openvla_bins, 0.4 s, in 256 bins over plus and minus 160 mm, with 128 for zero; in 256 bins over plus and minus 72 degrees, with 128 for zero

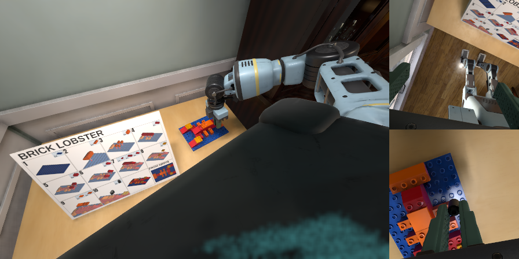R 109 -25 663, 17 63 76, 41 66 -63, 14. L -434 15 -38, 0 59 81, 82 -47 34, 110. Base. Head -35 54. Camera 611, 0 -59 -81

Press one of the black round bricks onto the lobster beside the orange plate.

69 123 129 126 128 116 0 128 128 128 128 128 128 255 128 128 128 128 128
